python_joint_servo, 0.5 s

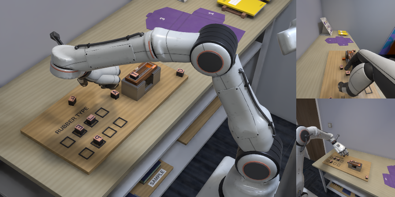R joints -17 22 93 -76 98 126, 656 -24 121, 40 -23 -89, -44 -90 4, 32, tips 21 30 176, 21 104 178, 9 61 105, -14 57 94, -30 56 84. Torso joints 374. Base. Camera -112 888 1106, 39 -63 -67, -83 -55 4
arm.servo_j([-0.294, 0.388, 1.617, -1.320, 1.714, 2.197])
arm.gripper.move(0.032)
arm.move_thumb(0.021, 0.030, 0.176)
arm.move_index(0.021, 0.104, 0.178)
arm.move_middle(0.009, 0.061, 0.105)
arm.move_ring(-0.014, 0.057, 0.094)
arm.move_little(-0.030, 0.056, 0.084)
torso.move(0.374)
base.move(0.000, 0.000, 0.000)

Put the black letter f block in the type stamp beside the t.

arm.servo_j([-0.321, 0.295, 1.781, -1.309, 1.356, 2.222])
arm.move_thumb(0.021, 0.029, 0.176)
arm.move_ring(-0.014, 0.057, 0.093)
